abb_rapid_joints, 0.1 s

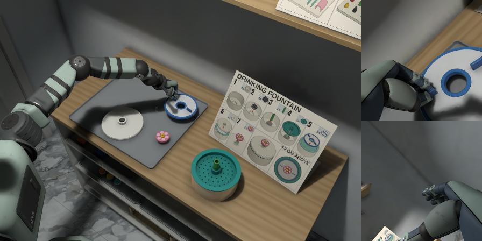R joints 136 123 51 132 9 -2 -12, 445 -334 341, 54 83 16, 83 -55 4, 81, tips 13 -10 103, 18 89 104, 3 90 105, -11 90 102. L joints 106 63 50 63 41 7 -33, 560 584 71, 12 -10 -99, -64 -77 0, 0, tips 12 -34 104, 20 -43 106, 6 -45 104, -8 -35 48. Torso joints 674. Camera 503 -506 1193, 5 65 -76, 100 -8 0
T_ROB_R: MoveAbsJ [135.8,122.7,51.3,131.6,8.8,-2.2,-11.5], vmax, fine, tool0;
T_ROB_R: g_MoveTo 80.6;
T_ROB_R: Set_thumb [12.5,-10.3,103.3];
T_ROB_R: Set_index [17.8,89.0,104.3];
T_ROB_R: Set_middle [3.3,89.6,105.3];
T_ROB_R: Set_ring [-10.6,89.9,102.2];
T_ROB_L: MoveAbsJ [105.5,63.1,50.0,62.8,40.8,7.2,-33.5], vmax, fine, tool0;
T_ROB_L: g_MoveTo 0.0;
T_ROB_L: Set_thumb [12.0,-33.6,103.8];
T_ROB_L: Set_index [20.4,-42.7,105.6];
T_ROB_L: Set_middle [5.7,-44.9,104.4];
T_ROB_L: Set_ring [-8.4,-34.7,47.5];
Set_torso [674.3];

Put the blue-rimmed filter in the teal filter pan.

T_ROB_R: MoveAbsJ [135.7,122.8,51.4,131.6,8.8,-2.3,-11.5], vmax, fine, tool0;
T_ROB_L: MoveAbsJ [108.3,64.2,50.3,67.9,43.6,10.5,-31.6], vmax, fine, tool0;
T_ROB_L: Set_thumb [19.0,-67.6,82.8];
T_ROB_L: Set_index [14.2,-23.8,95.6];
T_ROB_L: Set_middle [3.5,-29.7,95.1];
T_ROB_L: Set_ring [-8.3,-35.2,47.0];
